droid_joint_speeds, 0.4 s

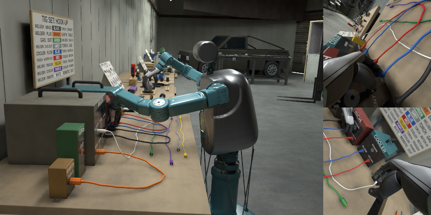R joints 118 72 -73 126 81 -86 36, 486 -295 1014, 4 -14 -99, 96 27 0, 30, tips 15 24 124, 23 69 125, 6 69 126. L joints 89 22 -64 65 91 -70 -57, 652 74 852, 20 0 -98, -1 100 0, 10, tips 17 -32 124, 24 -57 126, 7 -57 125. Torso joints 171. Base. Camera 332 1782 1324, 3 -98 -21, -100 -4 3

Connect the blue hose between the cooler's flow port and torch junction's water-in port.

[0.00, 0.00, 0.00, 0.01, 0.00, 0.00, 0.00, 0.69, 0.000, 0.000, 0.000, 0.000, 0.000, 0.000, 0.000, 0.000, 0.000, 0.01, -0.01, 0.00, 0.00, 0.03, -0.06, 0.04, 1.00, 0.000, 0.000, 0.000, 0.000, 0.000, 0.000, 0.000, 0.000, 0.000, 0.000, 0.000, 0.000, 0.000]
